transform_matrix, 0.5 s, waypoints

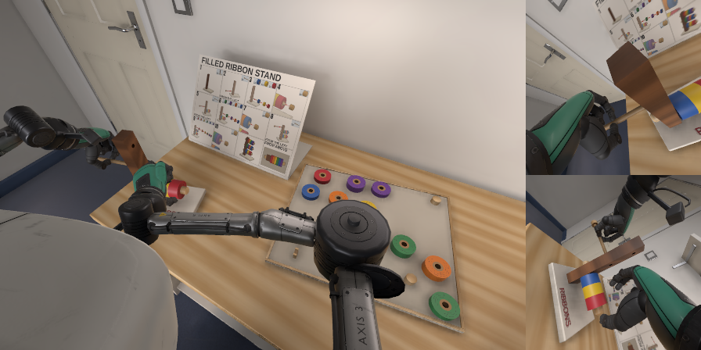R 532 185 130, 57 -1 -82, 62 65 43, 57, tips 15 11 125, 24 83 125, 6 83 125, -10 40 66, -22 39 59. L 587 372 138, 1 7 -100, -100 -5 -1, 0, tips 18 -36 106, 21 -54 108, 7 -45 63, -10 -43 57, -21 -40 52. Base. Camera 178 -152 601, 67 17 -72, 20 -98 -4
right matrix: -0.531 0.624 0.574 0.532 0.756 0.655 -0.012 0.185 -0.383 0.427 -0.819 0.130; gripper: 0.057; thumb: 0.015 0.011 0.125; index: 0.024 0.083 0.125; middle: 0.006 0.083 0.125; ring: -0.010 0.040 0.066; little: -0.022 0.039 0.059
left matrix: 0.051 -0.999 0.007 0.587 -0.996 -0.050 0.068 0.372 -0.067 -0.010 -0.998 0.138; gripper: 0.000; thumb: 0.018 -0.036 0.106; index: 0.021 -0.054 0.108; middle: 0.007 -0.045 0.063; ring: -0.010 -0.043 0.057; little: -0.021 -0.040 0.052
base: 0.000 0.000 0.000

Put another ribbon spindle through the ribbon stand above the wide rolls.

right matrix: -0.526 0.628 0.574 0.532 0.761 0.649 -0.012 0.185 -0.380 0.431 -0.818 0.130; index: 0.024 0.082 0.125; middle: 0.006 0.083 0.126; ring: -0.010 0.041 0.065; little: -0.021 0.039 0.059
left matrix: 0.050 -0.999 0.002 0.585 -0.997 -0.050 0.058 0.342 -0.058 -0.005 -0.998 0.137; gripper: 0.001; thumb: 0.020 -0.044 0.102; index: 0.020 -0.047 0.102; ring: -0.010 -0.042 0.056; little: -0.020 -0.040 0.053
